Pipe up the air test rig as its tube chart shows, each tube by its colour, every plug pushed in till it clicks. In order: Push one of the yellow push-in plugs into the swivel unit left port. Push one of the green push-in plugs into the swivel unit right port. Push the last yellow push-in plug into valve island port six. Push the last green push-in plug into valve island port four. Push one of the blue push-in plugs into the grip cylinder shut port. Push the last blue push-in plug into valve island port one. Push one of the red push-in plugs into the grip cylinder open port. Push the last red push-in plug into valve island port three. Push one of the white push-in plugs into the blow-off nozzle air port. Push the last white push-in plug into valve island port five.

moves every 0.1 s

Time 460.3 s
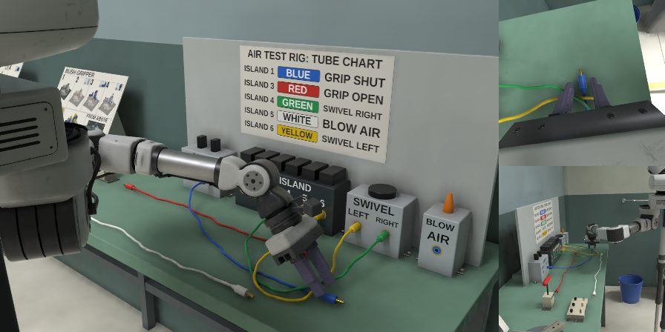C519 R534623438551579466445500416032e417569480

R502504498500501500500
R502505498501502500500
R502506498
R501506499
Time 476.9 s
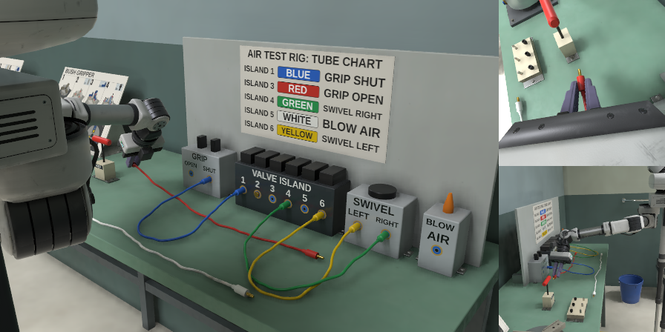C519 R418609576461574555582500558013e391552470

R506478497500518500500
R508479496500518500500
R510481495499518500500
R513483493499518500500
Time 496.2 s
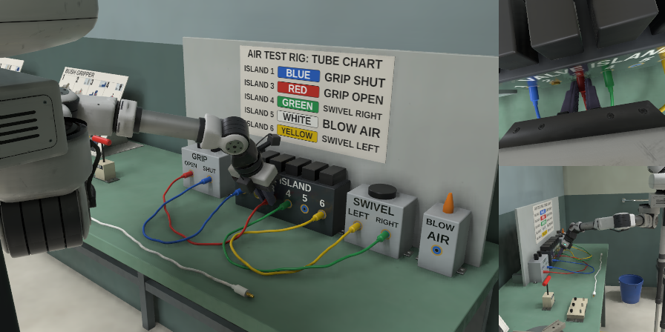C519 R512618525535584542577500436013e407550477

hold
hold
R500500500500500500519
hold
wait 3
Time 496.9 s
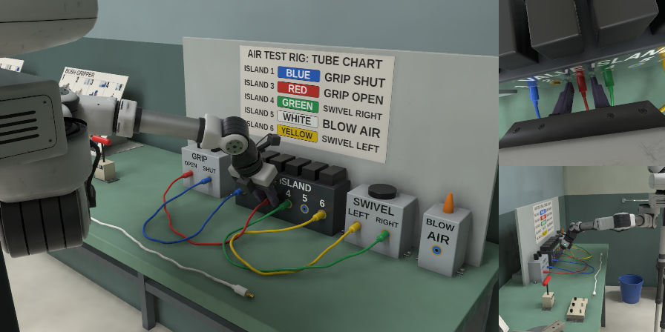C519 R512618525535584542577500436032e407550477

hold
R498497498
R494487493
R491477488500501500500
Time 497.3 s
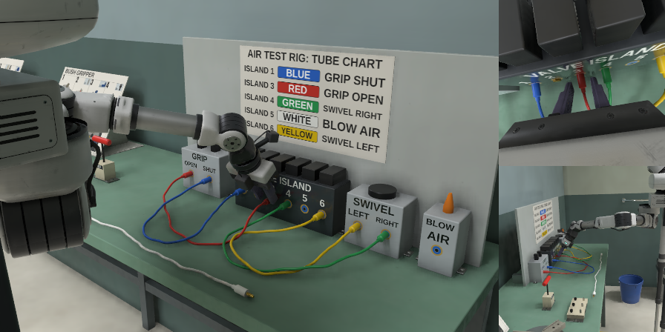C519 R511614523535584542577500436032e406548476

R489473485500503500500
R489476482500507500500
R490480478500512500500
R491485474500516500500
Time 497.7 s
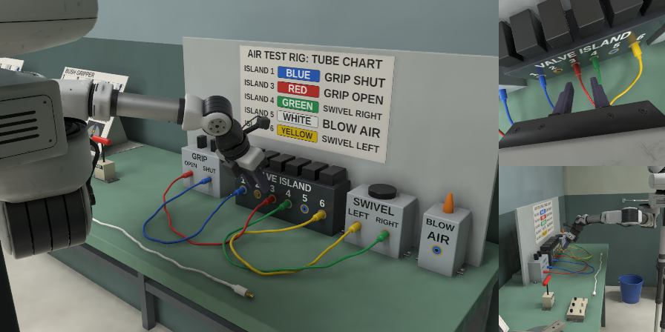C519 R506604514540583538568501426032e397542471

R492491471500518499500
R493496470500519499500
R494499469500519499500
R495501468500518500500
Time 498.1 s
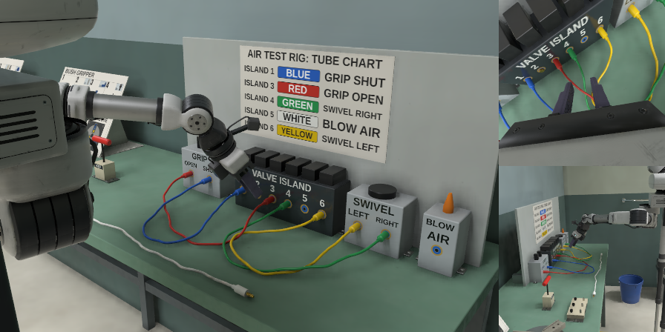C519 R503602502549583527547501412032e387543466

R495500467500518500500
R494500468500519499500
R494500468499519499500
R494500468499518499500
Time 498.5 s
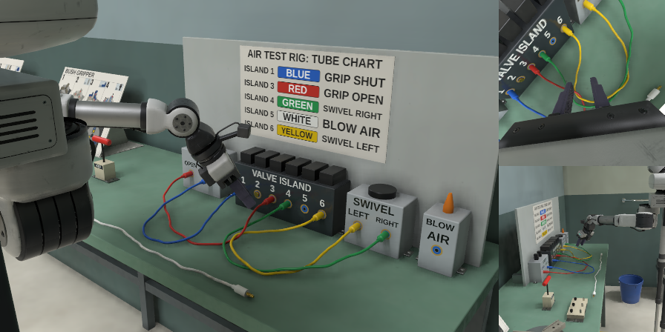C519 R500602486556582511518501402032e380547462

R494500468499518500500
R494500468500518500500
R495500467500519499500
R494500467499519499500
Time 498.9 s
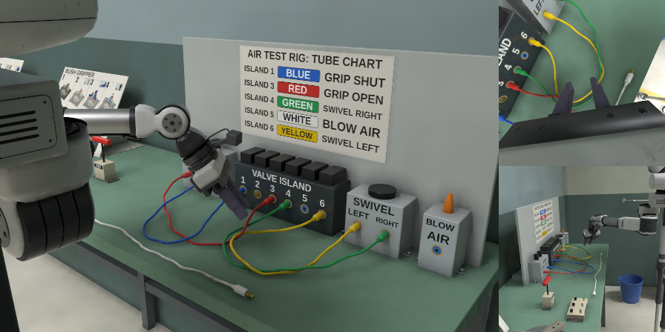C519 R498602472558581495490501401032e376553459

R494502468499518500500
R495505469499518500500
R495509470499518499500
R494514471499518499500
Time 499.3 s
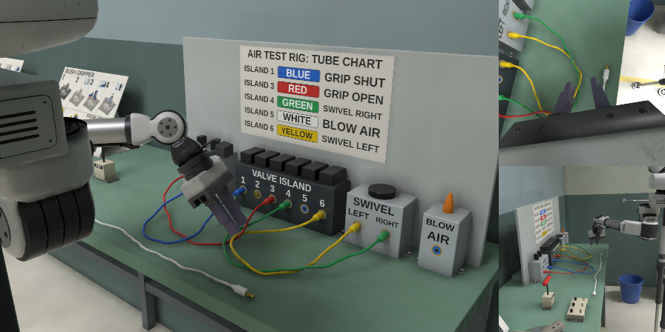C519 R495604459555581479463501407032e374559458

R495519473499519500500
R496523476499518500500
R496526481500517500500
R496528484500514500500
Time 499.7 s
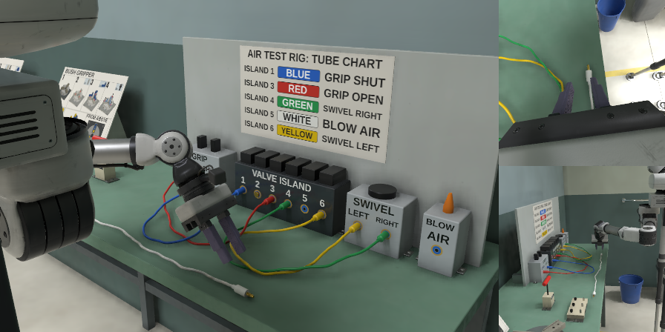C519 R493615449548580465440500420032e375568459

R497527488500508500500
R498522492500503500500
R499512496
hold
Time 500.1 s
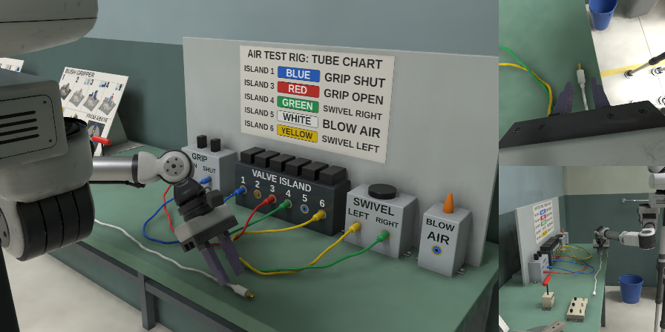C519 R493622446547580462436500423032e376573459

hold
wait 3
R502501498
R504503497
R504503497499501500500
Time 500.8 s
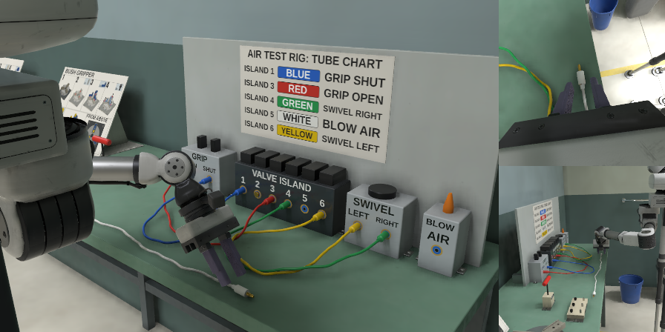C519 R493623445547580462436501423032e376573460

R504503497
R504503497
R504503497
R504502497
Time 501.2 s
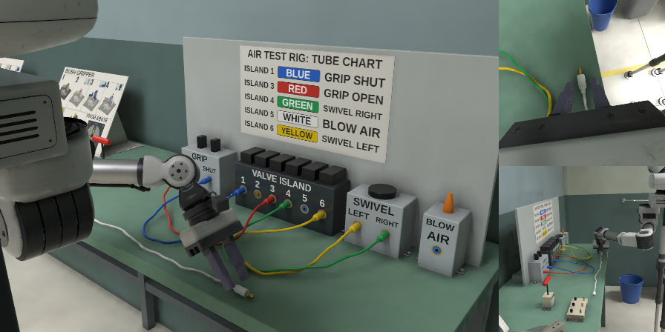C519 R495624444546580461436500423032e378574461

R503503498
R503504498500501500500
R502505499
R500506500
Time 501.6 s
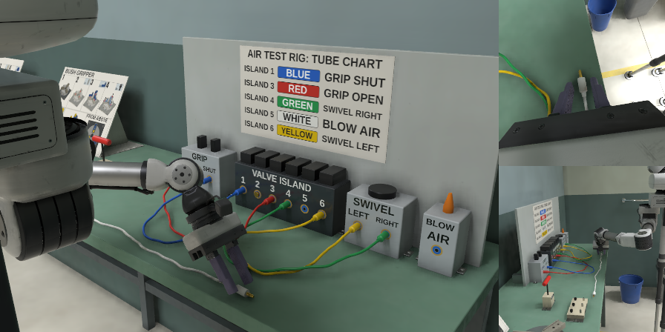C519 R496625443546580461435500424032e380574462

R500506500
R500506500
R500506500
R500500500
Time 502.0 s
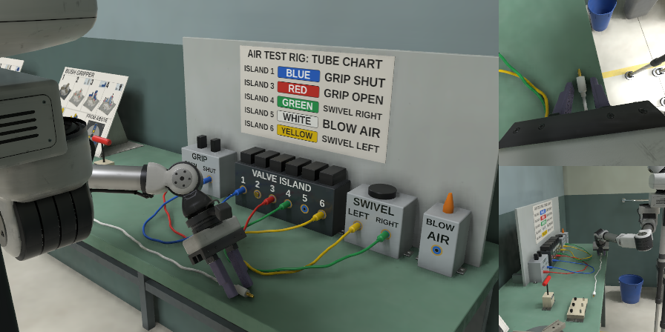C519 R496627443546579460435500424032e380575462

hold
hold
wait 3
R500500501500500500468
hold
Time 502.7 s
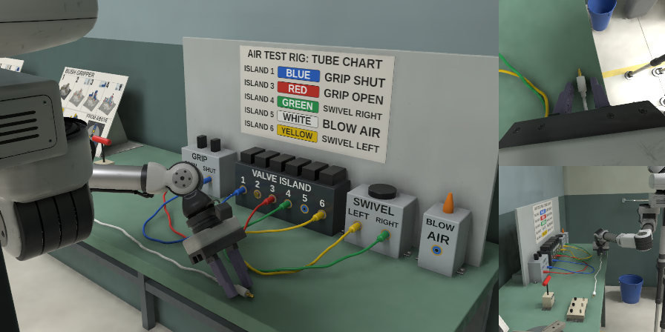C519 R496627443546580461435500424032e380575462

hold
hold
hold
hold
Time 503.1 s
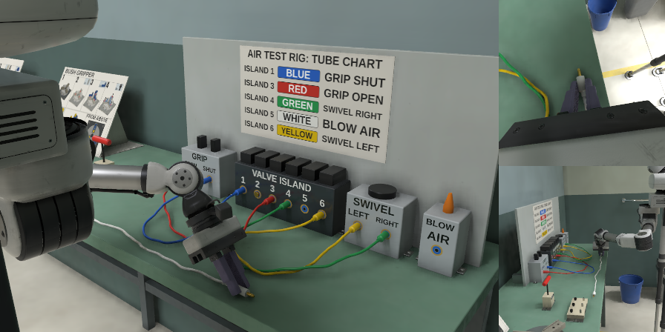C519 R496627443546580461435500424013e380575462

hold
hold
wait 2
R511495492
R522489485500499500500
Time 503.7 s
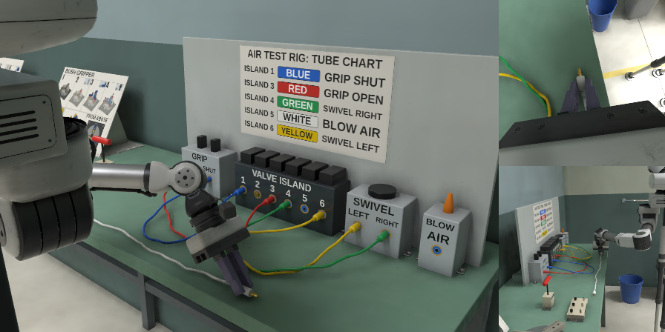C519 R498626442546579460435500424013e381575463

R528486480501497500500
R530484478500493500500
R533483480500487500500
R535483481500483499500
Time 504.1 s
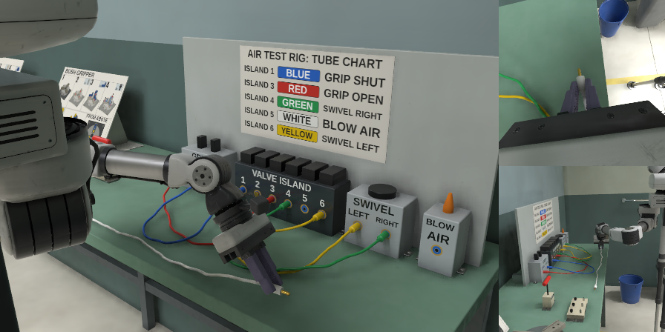C519 R513619433550580468447499415013e394569472

R537483481500481499500e540489518
R538483481500480499500e546493518
R537483480500480499500
R536484478500480500500
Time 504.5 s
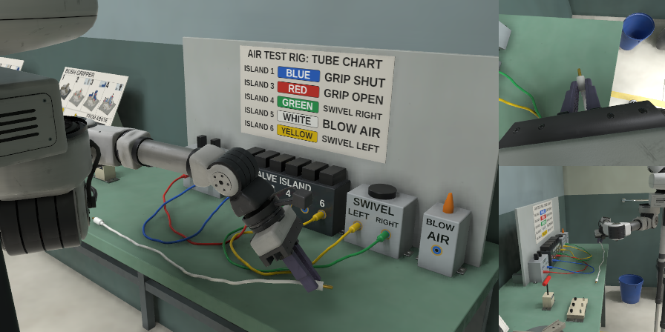C519 R529612424558580484473500404013e414565480

R534484477500481500500
R533484478500480500500
R532485483500480499500
R532488491500480499500
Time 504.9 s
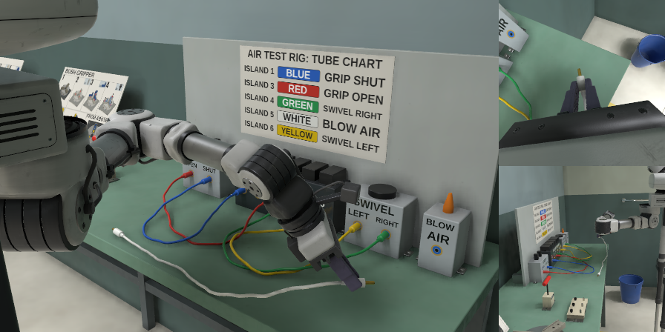C519 R543605416560580501502500400013e443562482

R532493504500480500500
R531497515500480500500
R530500522500481500500
R529502527501481500500
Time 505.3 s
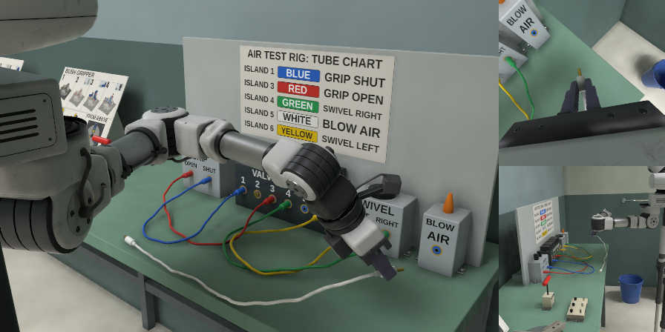C519 R557604423557580518531500405013e461560478

R529503529501481500500
R529503530500481499500
R528504530500480499500
R527506530501480500500
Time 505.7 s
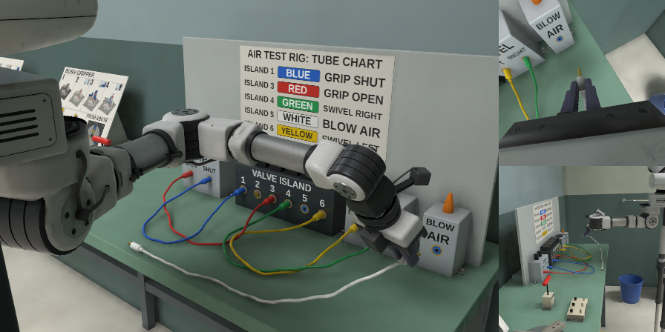C519 R569606436549580535558500419013e471560475

R527509529501481500500
R527512529500482500500
R525515528500486500500
R523517527500491500500
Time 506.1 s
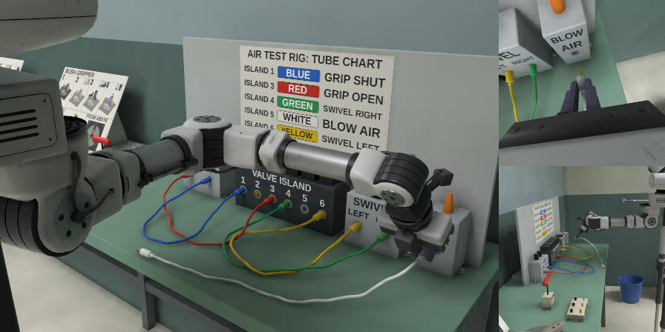C519 R580611447539580545575500433013e481563469

R518517522
R513514516
R506508508
R502503502
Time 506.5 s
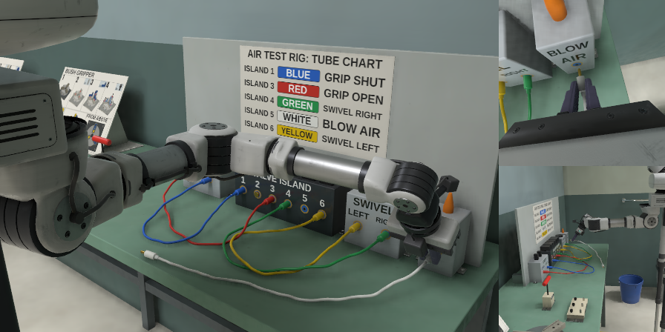C519 R586617454538580546577500436013e483565468

hold
hold
R500501501
R501501504501500499500
R501501505
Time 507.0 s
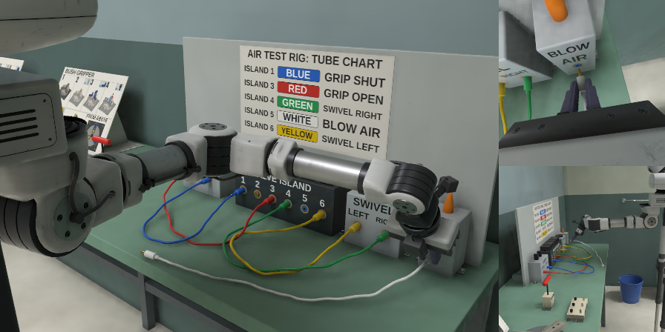C519 R586617455539580546577500436013e483566468

R502501505
R503500505
R504500504
R504499504
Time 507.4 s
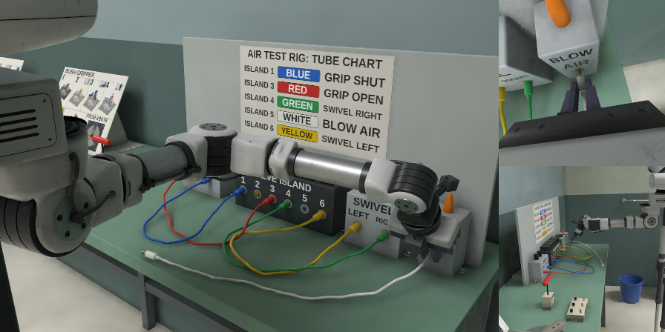C519 R587617457539580546577500436013e483566468

R504500504
R504499505
R504499506
R505500506
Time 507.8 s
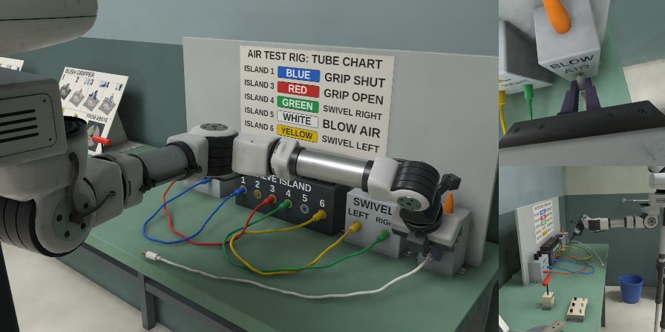C519 R589617458538580546577500436013e484566468

R505500506
R506500507
R507500509
R506500509
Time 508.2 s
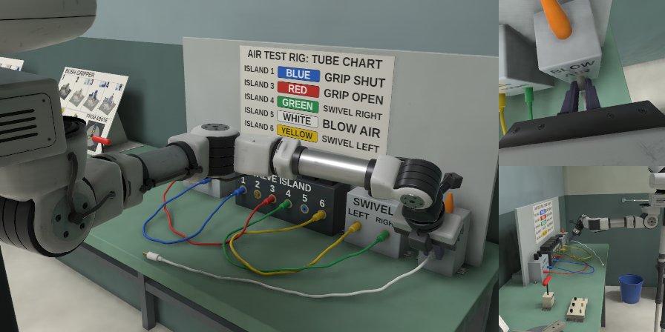C519 R590617460538581546577500436013e484566467

R504500505
R502500503
R501500501
R499500500
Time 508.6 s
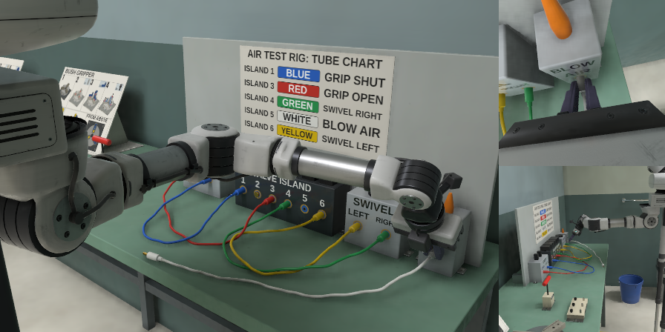C519 R590617460538580546577500436013e484566467

R498500498
hold
hold
R500499500500500500500
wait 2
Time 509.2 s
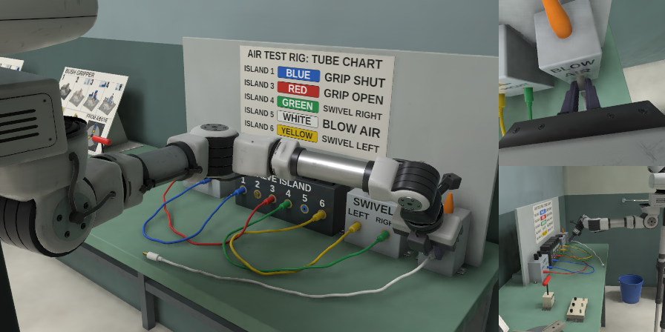C519 R589617460539579546577500436013e484566467

hold
R499499499500500500519
hold
hold
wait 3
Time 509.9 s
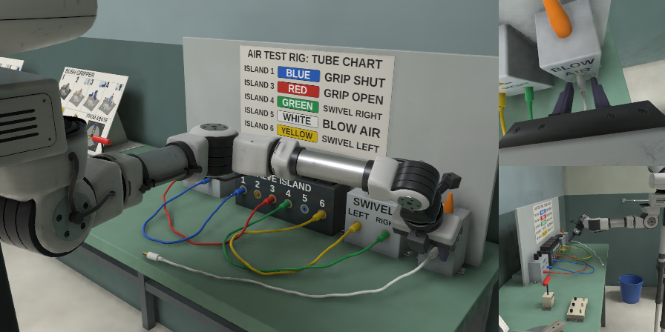C519 R589617459539579546577500436032e484566468

hold
R495490495
R489477488500499501500
R480468485500497501500
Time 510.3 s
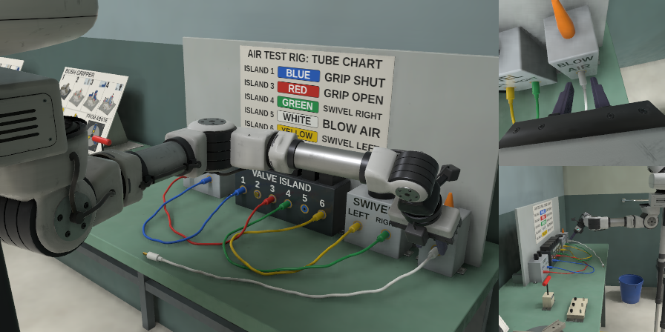C519 R586610456538580547577500437032e483563468

R471467487499494500500
R461477495499489500500
R453489502500484501500
R450497506500481501500
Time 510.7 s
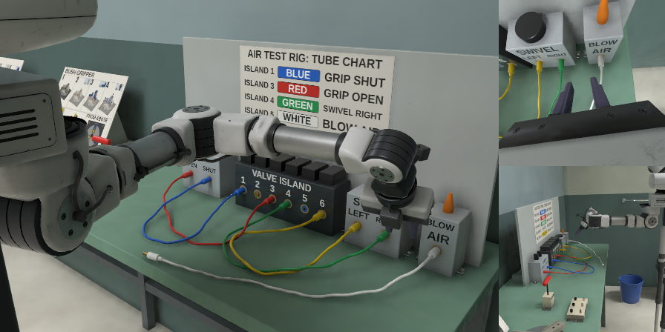C519 R571602454531580552586500448032e477558472

R449499508499480500500e479486509
R449500509499481500500e477468507
R449499509500481501500e475457505
R448500509499480501500e477455500
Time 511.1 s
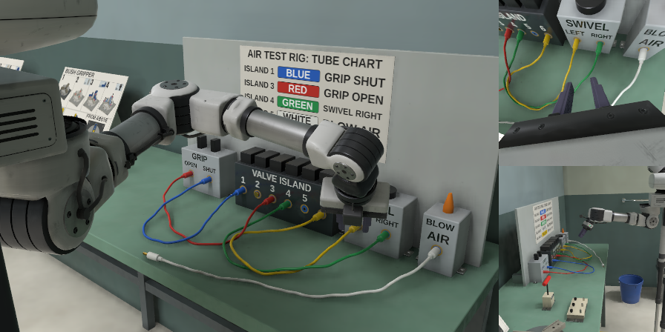C519 R546602458514580558597500478032e466547475

R448500508499480501500e475467501
R448500508499481501500e473484504
R449500509499481500500e472482502
R449500509499480500500e471479500
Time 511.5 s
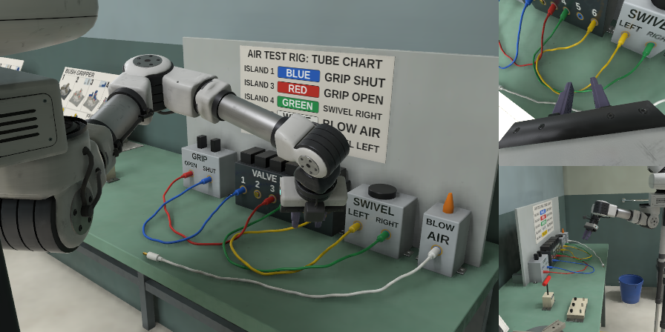C519 R524601462497581559600499506032e454536476

R448500508499480501500
R448501508499480501500
R448501509499481500500
R448500509499481500500
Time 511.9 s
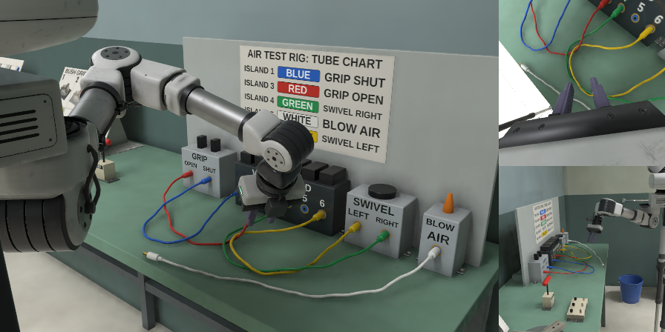C519 R501602465481581555594500534032e440532477

R448500508499480500500
R449500508499480500500
R449500509499481501500
R449501509500481501500
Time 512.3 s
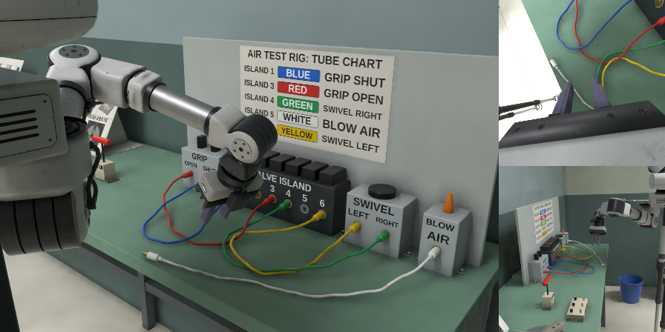C519 R479601469466582546581500559032e421531476

R449504508500481500500
R452512508500481500500
R455521507499481500500e464513492
R462531506499483500500e473518495
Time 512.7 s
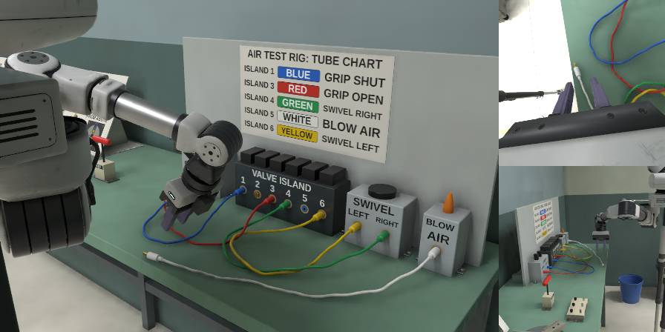C519 R459608472455582534561500580032e403534471

R471538505500485500500e488506497
R481535504500490500500e498501499
R488526502500495500500e499503500
R494516501e499506501
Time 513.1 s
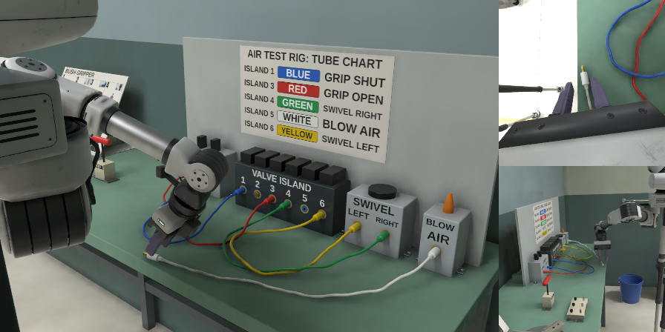C519 R451622473450582528550501587032e399536471

Re500505501
hold
hold
R499500500500500500492
R499500502
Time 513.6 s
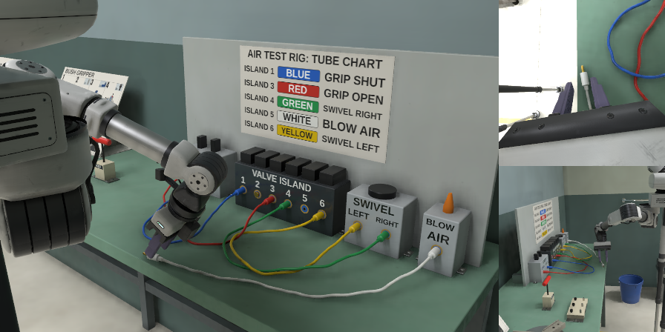C519 R451622473451582528550501587032e399537471

R499501504501501501500
R498502505
R498502506
R498501506
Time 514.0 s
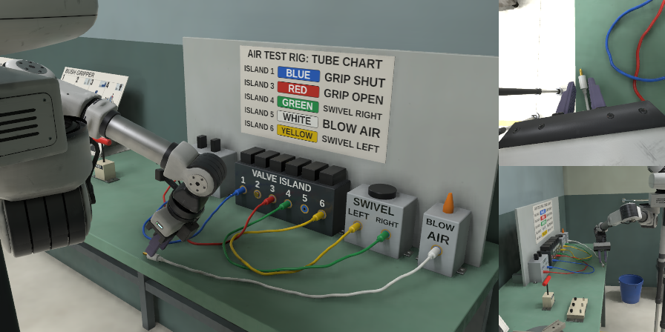C519 R450623475450582529551500586024e399537471

R498501505
R499503504
R499504502501501500500
R500505500
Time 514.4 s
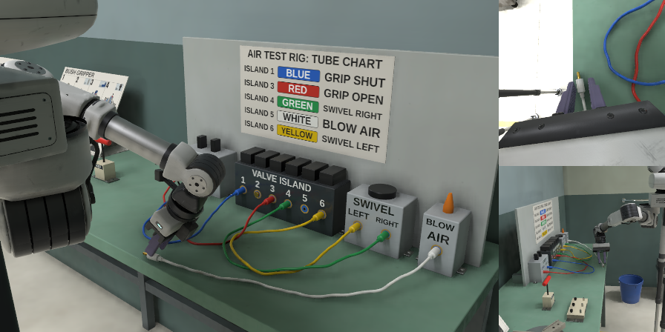C519 R450624477450582530551500586024e398538471

R500506500500500500500
R500506500
R500506500
R500506500
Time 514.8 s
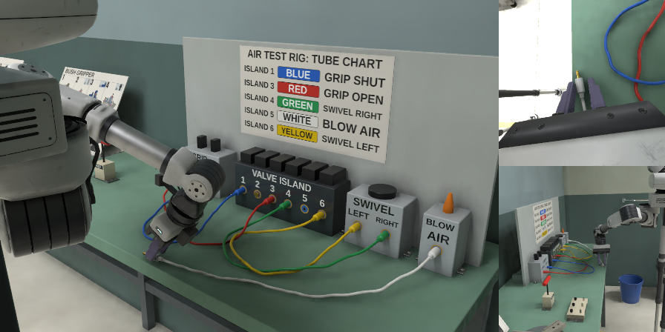C519 R450627477450582529551500586024e399539472

R500506500
R500505500
R500500500
hold
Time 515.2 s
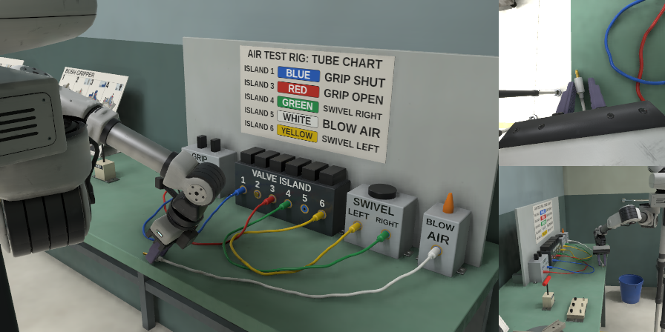C519 R450628477450582530551500586024e399540472

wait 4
R500500500500500500476
hold
hold
hold
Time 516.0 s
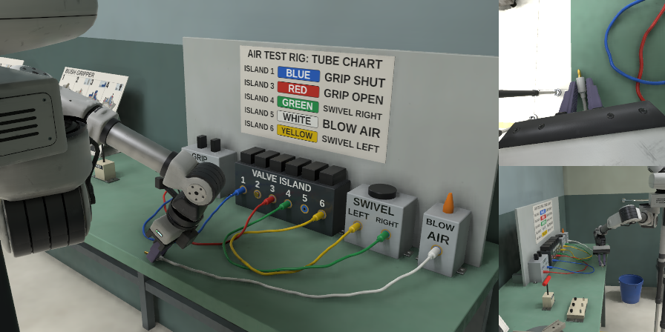C519 R450628477450582530551500586017e399540472

hold
hold
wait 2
R505490502
R510479504
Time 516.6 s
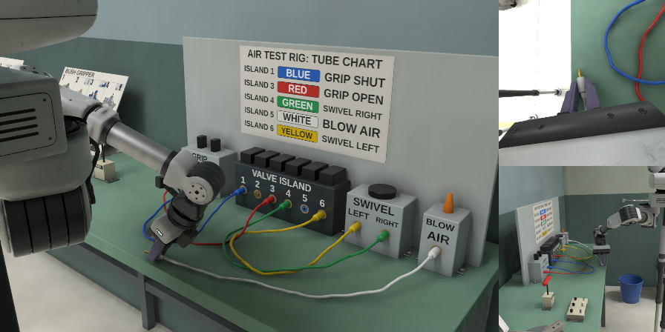C519 R451626477450582530551500586014e399539472

R511474504500503500500
R511473504500507500500
R513474505500512500500
R514475505500515500500
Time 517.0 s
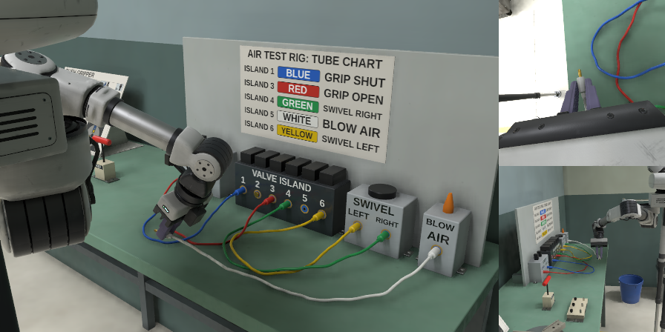C519 R456615479454582535560500580014e401532470

R516476506500517500500
R518478507500518500500
R520481507500518500500
R523484507500518500500
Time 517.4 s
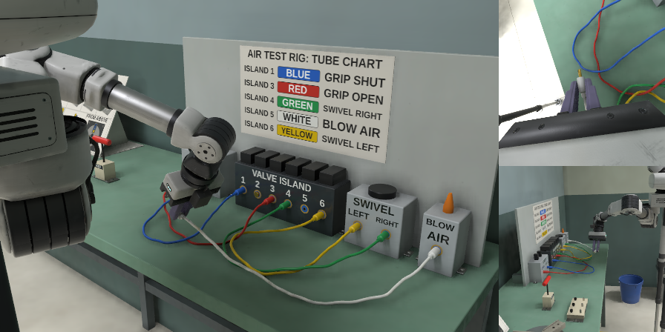C519 R463605482464582545578500562014e401526467

R525487507500518500500e502506504
R526490507500518500500e501517508
R527495508500518500500e504514507
R528498508500518500500
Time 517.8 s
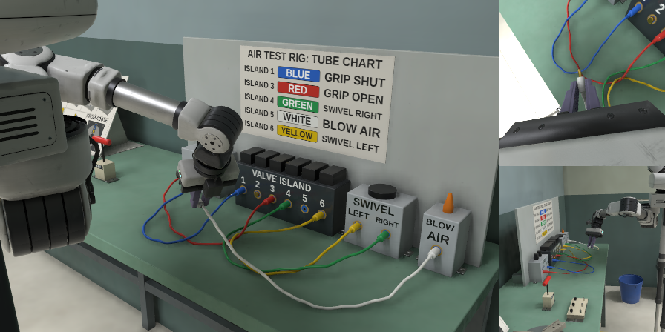C519 R475601485478582553592500538014e402530470

R529499507500518500500
R528501507500518499500
R528503507500518499500
R528503507500518500500
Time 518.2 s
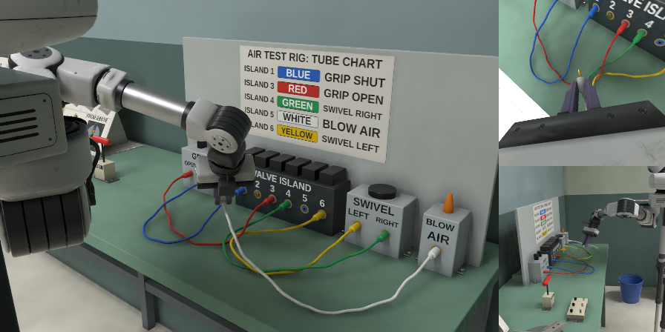C519 R486601488491582557599500516014e406531472

R528503507500517500500
R528503507500518500500
R528503507500518500500
R528503508500518499500
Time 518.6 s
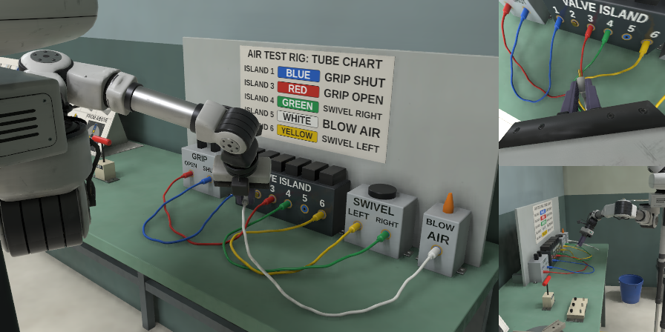C519 R499603491508582557599501485014e409534473

R528504508500518499500
R527506509500518500500
R526508510500518500500
R525509510500518500500
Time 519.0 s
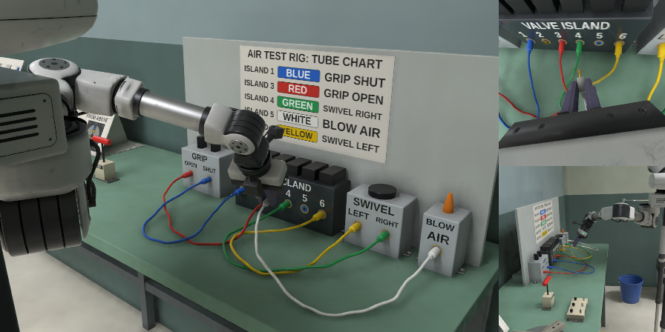C519 R511605495523582552591500459014e411538475

R523511511500518500500
R522514512500517500500
R520516513500513499500
R518517514500508499500
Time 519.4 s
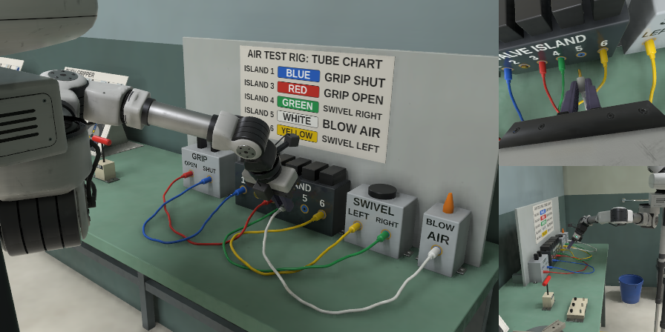C519 R521611500535582545579500439014e413543477

R514517513500504500500
R511515510
R506509506
hold
